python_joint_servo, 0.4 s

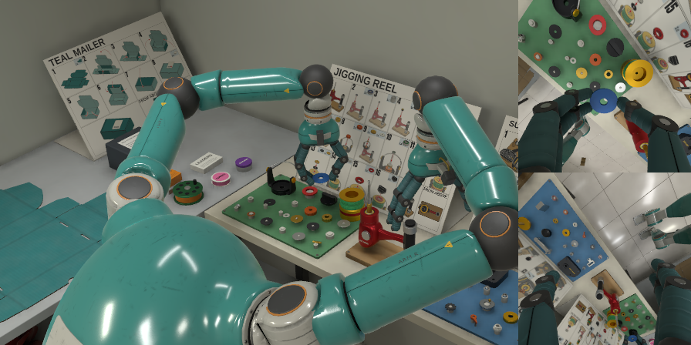R joints 133 67 -69 99 113 -106 -89, 482 -156 255, 1 0 -100, -90 43 0, 126, tips 0 -75 146, 12 74 147, -12 74 147. L joints 120 71 -77 91 -78 94 10, 561 231 133, 1 0 -100, 79 -61 0, 33, tips 0 25 145, 12 -25 146, -12 -24 147. Torso joints 355. Base. Camera -537 -1011 1153, 51 69 -52, 77 -63 -8
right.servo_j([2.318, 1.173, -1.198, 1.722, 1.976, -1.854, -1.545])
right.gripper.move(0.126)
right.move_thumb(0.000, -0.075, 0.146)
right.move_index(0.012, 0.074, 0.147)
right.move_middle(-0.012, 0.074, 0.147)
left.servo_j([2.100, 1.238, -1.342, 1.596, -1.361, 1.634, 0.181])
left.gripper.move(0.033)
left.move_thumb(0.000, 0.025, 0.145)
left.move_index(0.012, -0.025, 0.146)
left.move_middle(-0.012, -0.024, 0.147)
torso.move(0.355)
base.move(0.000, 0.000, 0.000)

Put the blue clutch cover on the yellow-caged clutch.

right.servo_j([2.317, 1.174, -1.198, 1.724, 1.976, -1.853, -1.545])
left.servo_j([2.218, 1.051, -1.303, 1.522, -1.313, 1.729, 0.335])
left.gripper.move(0.018)
left.move_thumb(0.000, 0.017, 0.143)
left.move_index(0.012, -0.018, 0.145)
left.move_middle(-0.012, -0.019, 0.145)
